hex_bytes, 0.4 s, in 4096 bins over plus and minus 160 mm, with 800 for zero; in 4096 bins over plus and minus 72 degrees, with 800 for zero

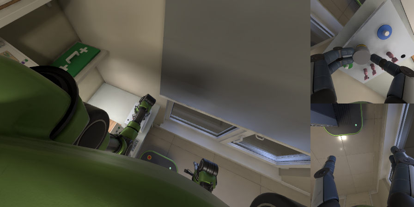R 250 922 -47, 5 99 10, 42 -11 90, 126, tips 0 -75 146, 12 74 147, -12 74 147. L -111 931 376, 0 100 0, -96 0 -29, 33, tips 0 25 129, 12 -25 131, -12 -25 131. Base. Head 25 62. Camera 1040, 0 88 47, 100 0 0

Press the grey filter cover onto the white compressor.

8008008008008008000008008008008008008008008008007FA80786D7E77FD800DA0800800800800800800800800800800800800800800
